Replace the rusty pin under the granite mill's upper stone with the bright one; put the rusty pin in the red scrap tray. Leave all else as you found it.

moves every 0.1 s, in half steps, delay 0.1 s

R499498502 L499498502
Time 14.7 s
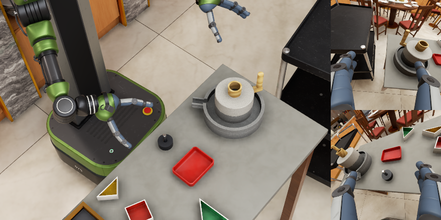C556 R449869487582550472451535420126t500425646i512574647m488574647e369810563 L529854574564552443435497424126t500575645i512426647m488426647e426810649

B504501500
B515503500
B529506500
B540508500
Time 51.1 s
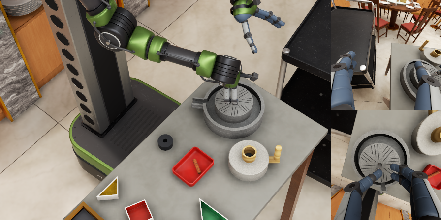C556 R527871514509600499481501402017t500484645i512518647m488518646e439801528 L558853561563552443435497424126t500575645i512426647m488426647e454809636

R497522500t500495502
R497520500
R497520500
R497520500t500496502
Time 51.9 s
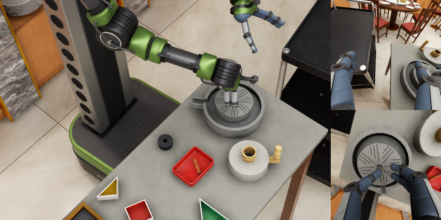C556 R527874514509600499481501402018t500482645i512518647m488518646e440800527 L557853561564552443435497424126t500575645i512426647m488426647e454809635

R497498498t500494503
hold
hold
hold
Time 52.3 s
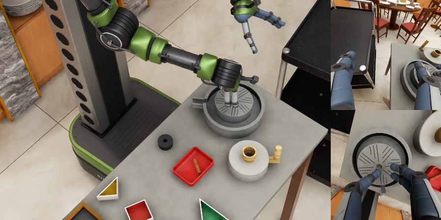C556 R527874513509600500481501402021t500480646i512518647m488518646e440800527 L558854561563552443435497424126t500575645i512426647m488426647e454810635

hold
R495488504497500500500
R495476504t500494500i500503500m500504500
R497466500498502499500t500487499i500512500m500512500
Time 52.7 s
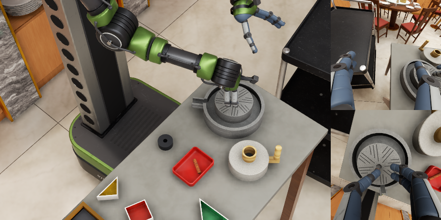C556 R527874514509600499481501402022t500478647i512518647m488518646e440800527 L558853561563552443435497424126t500575645i512426647m488426647e454810636

R498466493498504496500t500484498i500519500m500519500
R502470474496508489500t500488499i500516500
R505476451492512484500
R510484424490518477500
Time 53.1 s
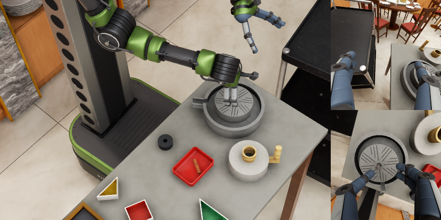C556 R527868511512599497478499402055t500463646i512535647m488534647e437802528 L558853561563552443435497424126t500575645i512426647m488426647e454809636

R514488405488522473500
R515494394487524470500
R516498389487524470500
R516508386486524469500
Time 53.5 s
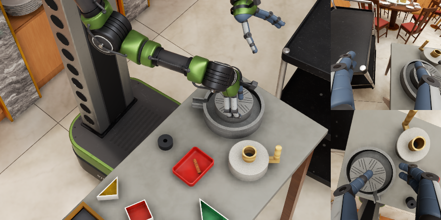C556 R530866496526596488466498406058t500462646i512537647m488537646e434802525 L558853561563552443435497424126t500575645i512426647m488426647e454809636

R516516389486524469500
R513528397487522470500
R512538408488520473500
R507544435490516477500
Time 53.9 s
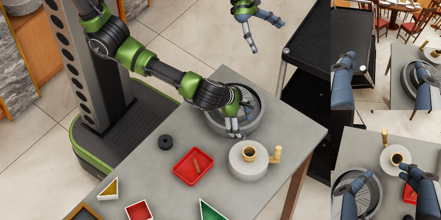C556 R534870478539589478454498411058t500462646i512537647m488537646e433802520 L558853561563552443435497424126t500575645i512426647m488426647e454809636

R505540461492512484500
R500528483
hold
hold
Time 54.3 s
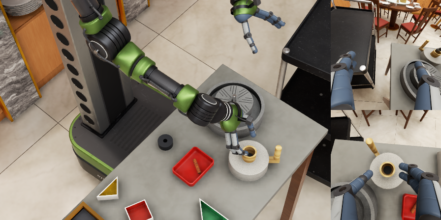C556 R535875471545585472449499414058t500462646i512537647m488537646e434801519 L558853561563552443435497424126t500575645i512426647m488426647e454809636

hold
hold
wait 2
R501512498
R504526498
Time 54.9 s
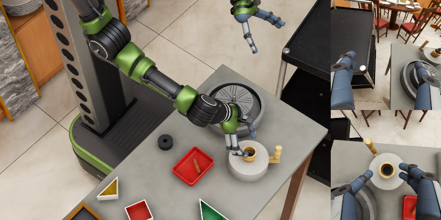C556 R535876470545585472448499414058t500462646i512537647m488537646e434801519 L558853561563552443435497424126t500575645i512426647m488426647e454809636

R505542496
R502550497t500504500i500496500m500496500
R498550499t500512500i500488500m500488500
R497544500t500512500i500488500
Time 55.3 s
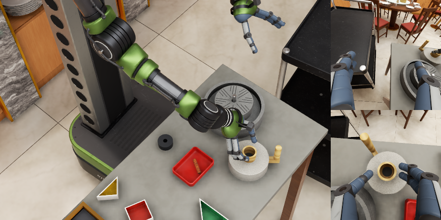C556 R536884470545585472448499414051t500466646i512533647m488533647e439798515 L558854561563552443435497424126t500575645i512426647m488426647e454809636

R497528500t500513500i500488500m500488500
Rt500505500i500499500m500496500
Rt500515494i500488496m500490497
Rt500529486i500476491m500479492
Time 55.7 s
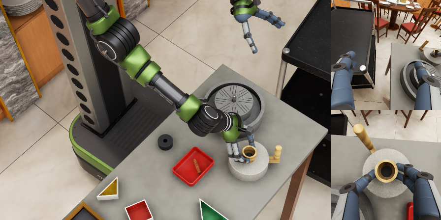C556 R536888470546584471448499414038t500473646i512529647m488527647e441796513 L558853561564552443435497424126t500575645i512426647m488426647e454809636

Rt500539478i500467486m500470487
Rt500537480i500468487
Rt500537481i500467487m500470488
hold
hold
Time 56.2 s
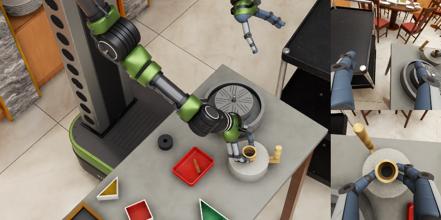C556 R536888470545585471448499414035t500475644i512528646m488526646e441796513 L558854561563552443435497424126t500575645i512426647m488426647e454809636

R497488500
R499476502
R499460502
R499446502
R500438500
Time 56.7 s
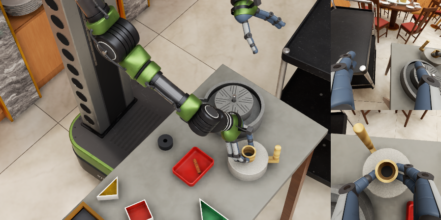C556 R536887470544585472448499414035t500475644i512528647m488526646e440797515 L558854561563552443435497424126t500575645i512426647m488426647e454810636

R499444502
R496448505
hold
Ri500466486
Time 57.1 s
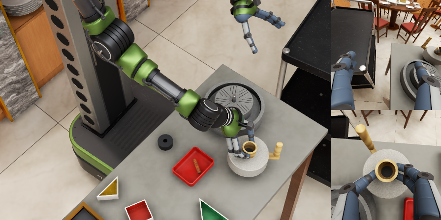C556 R536879470545585472448499415035t500475644i512528647m488526646e435800518 L558853561563552443435497424126t500575645i512426647m488426647e454809636

hold
hold
hold
R495474506498498499500
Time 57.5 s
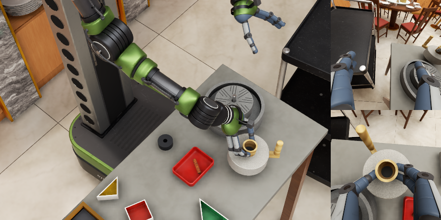C556 R536878470545585472448499414035t500475644i512528647m488526646e435800518 L558854561563552443435497424126t500575645i512426647m488426647e454809636

R495458514498496499500
R491438531498492499500
R489424552500488497500
R484420571498486496500
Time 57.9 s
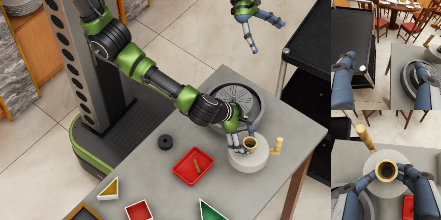C556 R536873472546585473451499413035t500475644i512528647m488526646e431802521 L558854561563552443435497424126t500575645i512426647m488426647e454809636

R482422584498484496500
R480424593498484496500
R479428597498482496500
R478436601498482496500
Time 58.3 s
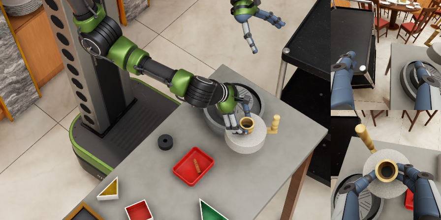C556 R533862486549584477459499409035t500475644i512528647m488526646e423806529 L558854561563552443435497424126t500575645i512426647m488426647e454809636

R478444601498482496500
R477452606498480496500
R477458606498480493500
R477472606499480494500
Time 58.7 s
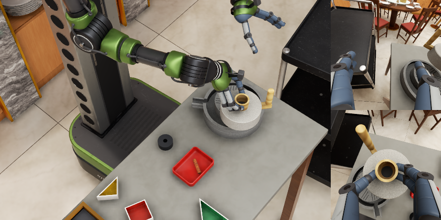C556 R530855503552583481469498405035t500475644i512528647m488526646e416809535 L558854561563552443435497424126t500575645i512426647m488426647e454809636

R478488599499480494500
R482508577498484496500
R488522549498488496500
R492528524
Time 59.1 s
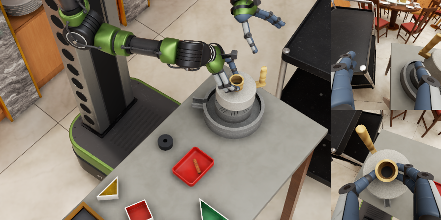C556 R527855518555582486478498402035t500475644i512528647m488526646e411810539 L558854561563552443435497424126t500575645i512426647m488426647e454809636

R494526508t500536482i500465485m500469488
R495522504
R494516501
R496508502
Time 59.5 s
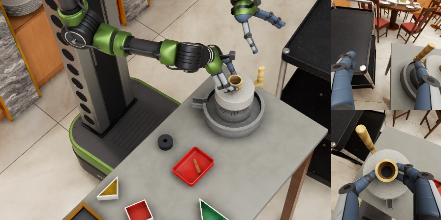C556 R527860520556582487480498402035t500475644i512528647m488526646e410810539 L558854561563552443435497424126t500575645i512426647m488426647e454809636

hold
hold
hold
hold
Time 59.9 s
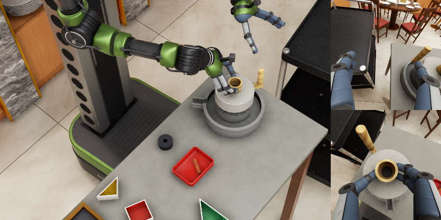C556 R527863520556582487480498402035t500475644i512528647m488526646e411810539 L558854561563552443435497424126t500575645i512426647m488426647e454809636

hold
R494488501
hold
R494486501
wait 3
R495500504
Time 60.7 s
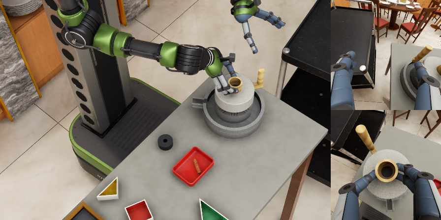C556 R527862520556582487480498402035t500475644i512528647m488526646e410810539 L558854561563552443435497424126t500575645i512426647m488426647e454809636

R495508504
R493516502
R494516501
R494516501
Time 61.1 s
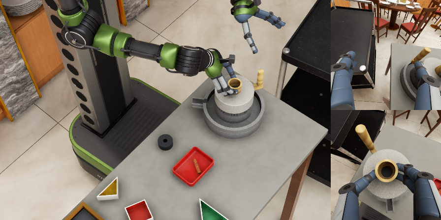C556 R527865520556582487480498402035t500475644i512528647m488526646e411810539 L558854561563552443435497424126t500575645i512426647m488426647e454809636

R497520500t500528489i500473490m500476492
R497512500t500510497i500490498m500492498
R496504502t500499500i500501500m500501500
Rt500498500i500502500m500502500
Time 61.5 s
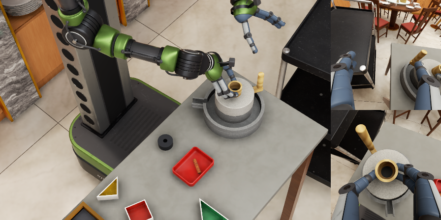C556 R527868520557581487480498402036t500474644i512529647m488526646e411810539 L558853561563552443435497424126t500575645i512426647m488426647e454809636

R496502502t500497500i500503500m500503500
Rt500496500i500503500m500504500
R497498500t500490500i500508499m500509500
Ri500506499
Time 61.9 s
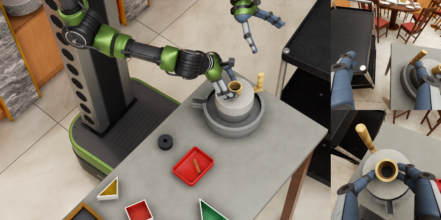C556 R527868520557581487480498402042t500471644i512532647m488529646e411810539 L558854561563552443435497424126t500575645i512426647m488426647e454809635

Rt500493501i500504500
Ri500501500m500502500
hold
hold
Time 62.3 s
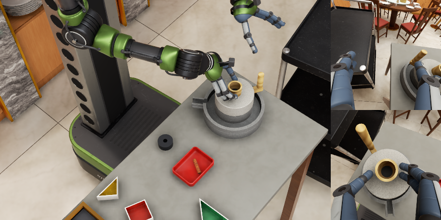C556 R527868520557581487480498402058t500462645i512538647m488537646e411810539 L558854561563552443435497424126t500575645i512426647m488426647e454809636

hold
hold
R497500500
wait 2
R499482502
R499460502
R496428502
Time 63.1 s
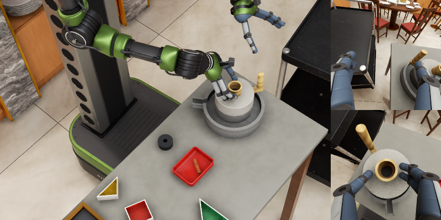C556 R527866520557581487480498402058t500462645i512537647m488537646e411810539 L558854561563552443435497424126t500575645i512426647m488426647e454809636

R489404504t500496500i500504500m500505500
R468392509t500492500i500508500m500509500
R446392512t500492500
R426400514
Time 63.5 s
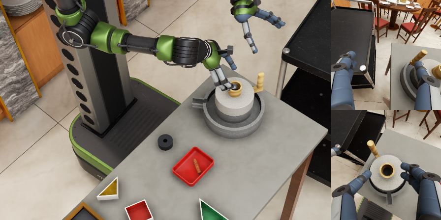C556 R523850521557581487480498402071t500456646i512543647m488543646e407810540 L558854561563552443435497424126t500575645i512426647m488426647e454809635

R421406518
R431424515
R448444513
R468468509
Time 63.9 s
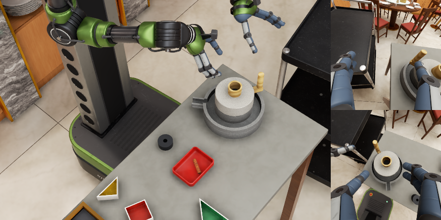C556 R511836523557581487480498402075t500454645i512545647m488545646e398810544 L558853561563552443435497424126t500575645i512426647m488426647e454810635

R485484504
hold
hold
hold
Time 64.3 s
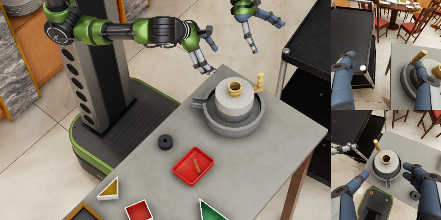C556 R510834523557581487480498402075t500454645i512545647m488545646e397810544 L558854561563552443435497424126t500575645i512426647m488426647e454810635

hold
hold
hold
hold
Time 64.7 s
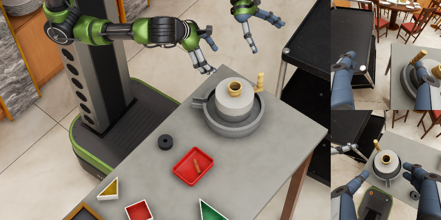C556 R510834523557581487480498402075t500454645i512545647m488545646e397810544 L558853561563552443435497424126t500575645i512426647m488426647e454810635

hold
hold
hold
hold
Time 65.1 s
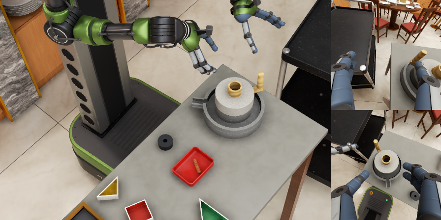C556 R510834523557581487480498402075t500454645i512545647m488545646e397810544 L558854561563552443435497424126t500575645i512426647m488426647e454810635

done
